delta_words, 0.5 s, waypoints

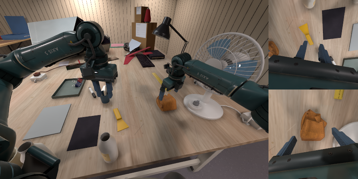R 198 353 443, 1 98 18, 86 -10 50, 110. L -117 245 308, 0 100 0, -98 0 19, 36. Base. Head 20 36. Camera 1204, 0 59 81, 100 0 0

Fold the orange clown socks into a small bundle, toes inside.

R down 7 near 5 tipaway 1 cw 22 tipleft 6 L right 3 up 1 near 3 cw 9 B500500500
